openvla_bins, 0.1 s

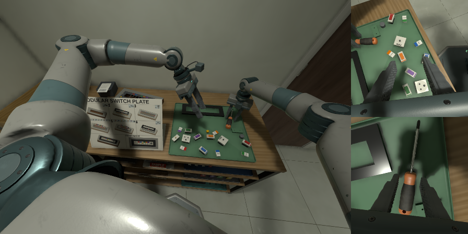R 376 1 815, 0 64 76, 89 35 -29, 44. L 120 -28 567, 50 73 48, -36 67 -65, 55. Base. Head 27 50. Camera 665, 0 -64 -77

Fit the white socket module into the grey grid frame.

131 121 109 128 134 135 89 120 144 142 135 112 135 116 128 128 128 128 128
